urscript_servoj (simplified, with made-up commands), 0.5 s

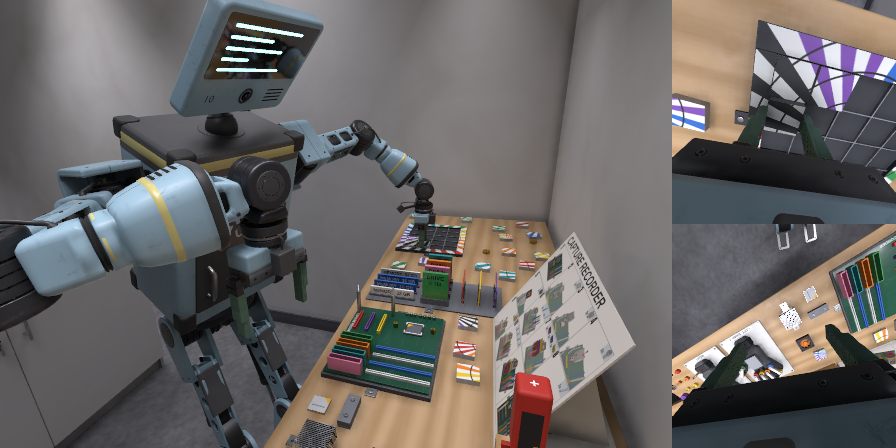R joints 112 45 -81 120 -81 99 -104, 396 -182 278, -1 0 -100, 0 100 0, 110. L joints 57 101 -85 78 113 -48 -14, 210 728 30, 0 0 -100, -30 96 0, 46. Torso joints 470. Base. Camera 809 -515 602, -60 73 -34, 78 62 -6
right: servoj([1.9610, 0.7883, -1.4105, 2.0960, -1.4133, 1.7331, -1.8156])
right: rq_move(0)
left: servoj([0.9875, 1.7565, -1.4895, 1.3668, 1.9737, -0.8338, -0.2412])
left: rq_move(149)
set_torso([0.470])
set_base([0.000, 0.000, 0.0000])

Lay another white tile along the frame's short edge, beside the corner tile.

left: servoj([0.9834, 1.7459, -1.4948, 1.3585, 1.9766, -0.8251, -0.2431])
left: rq_move(114)
set_base([0.000, 0.000, -0.0001])
